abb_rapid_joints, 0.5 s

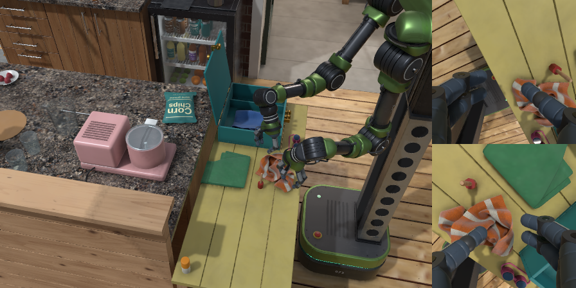R joints -42 33 69 35 -100 87, 487 213 173, 14 0 -99, 76 -64 11, 40, tips 0 -29 145, 12 28 147, -12 28 147. L joints 42 -8 125 38 -100 120, 369 393 190, 0 0 -100, 87 -50 0, 41, tips 0 30 145, 12 -28 146, -12 -28 147. Torso joints 727. Base. Camera 437 1481 1472, 14 -68 -72, -98 -20 -1
T_ROB_R: MoveAbsJ [-42.3,32.6,68.7,34.5,-99.5,86.9], vmax, fine, tool0;
T_ROB_R: g_MoveTo 40.2;
T_ROB_R: Set_thumb [0.0,-29.1,145.3];
T_ROB_R: Set_index [11.5,28.1,147.1];
T_ROB_R: Set_middle [-11.5,28.2,147.0];
T_ROB_L: MoveAbsJ [42.3,-8.2,125.4,38.4,-100.2,120.4], vmax, fine, tool0;
T_ROB_L: g_MoveTo 40.6;
T_ROB_L: Set_thumb [0.0,29.6,145.3];
T_ROB_L: Set_index [11.5,-28.4,146.4];
T_ROB_L: Set_middle [-11.5,-27.9,146.5];
Set_torso [726.6];
Set_base [0.0,0.0,0.0];

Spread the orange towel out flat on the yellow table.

T_ROB_R: MoveAbsJ [-42.3,32.3,68.2,34.4,-98.8,86.4], vmax, fine, tool0;
T_ROB_R: g_MoveTo 39.9;
T_ROB_R: Set_thumb [0.0,-29.1,145.1];
T_ROB_R: Set_index [11.5,28.0,147.1];
T_ROB_R: Set_middle [-11.5,28.1,147.1];
T_ROB_L: MoveAbsJ [42.3,-8.5,124.8,38.2,-99.4,119.8], vmax, fine, tool0;
T_ROB_L: g_MoveTo 40.5;
T_ROB_L: Set_thumb [0.0,30.0,145.3];
T_ROB_L: Set_index [11.5,-29.2,146.3];
T_ROB_L: Set_middle [-11.5,-27.9,146.6];
Set_torso [676.4];
Set_base [0.0,-0.2,0.0];
